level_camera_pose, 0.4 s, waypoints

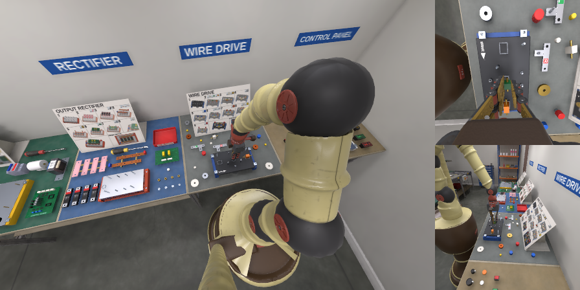R 99 770 388, 0 100 1, -22 -1 98, 15. Base. Camera 1727, 0 86 51, 100 0 0
R525692347500600501478499598015 B500500500

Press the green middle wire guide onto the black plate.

R525697345500600500479500598008
